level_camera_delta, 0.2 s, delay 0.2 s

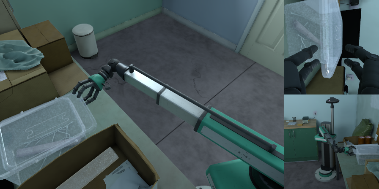R -306 733 583, -63 21 -75, -17 -98 -13, 59, tips 19 -38 146, 18 38 147, -18 37 146, -18 -38 146. Camera 931, 0 77 64, 100 0 0

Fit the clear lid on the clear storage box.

R542489491501520507501t500499501i500500499m500500499r500500500
